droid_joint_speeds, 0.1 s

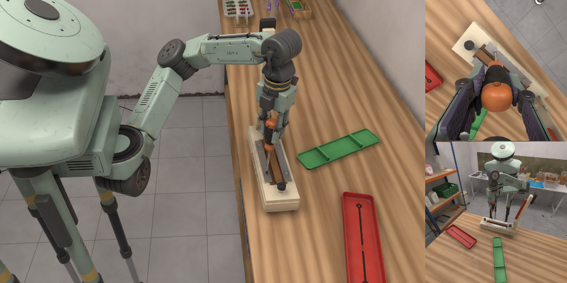R joints -69 112 59 104 -120 -112 87, 617 77 236, 0 1 -100, -72 70 0, 31. Torso joints 602. Base. Camera 438 -662 889, 2 73 -68, 100 -4 -1

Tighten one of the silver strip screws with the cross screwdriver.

[0.10, -0.17, -0.04, 0.03, 0.16, -0.09, 1.76, 0.82, 0.025, 0.000, 0.000, 0.00]
